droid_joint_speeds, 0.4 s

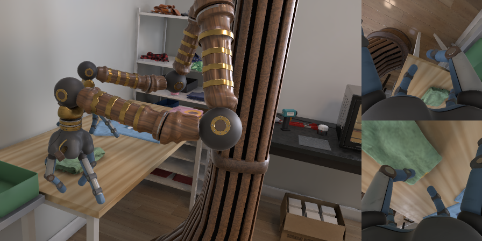R joints 45 13 -74 99 13 -102 131, 549 -86 885, 0 0 -100, -17 -98 0, 50, tips 0 -35 179, 145 0 159, 0 35 179, -146 0 157. L joints -59 -33 60 120 29 -100 -117, 408 402 920, 0 -1 -100, 59 81 -1, 40, tips 0 30 179, 145 0 158, 0 -30 179, -146 0 157. Torso joints 577. Base. Camera 54 1207 1427, 6 -95 -32, -99 -9 9

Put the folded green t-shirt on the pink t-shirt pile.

[0.12, -0.08, -0.01, 0.01, -0.03, 0.06, -0.09, 0.75, 0.000, 0.000, 0.000, 0.000, 0.000, 0.000, 0.000, 0.000, 0.000, 0.000, 0.000, 0.000, 0.00, 0.00, 0.00, 0.00, 0.00, 0.00, 0.00, 0.80, 0.000, 0.000, 0.000, 0.000, 0.000, 0.000, 0.000, 0.000, 0.000, 0.000, 0.000, 0.000, 0.000, 0.000, 0.000, 0.000]
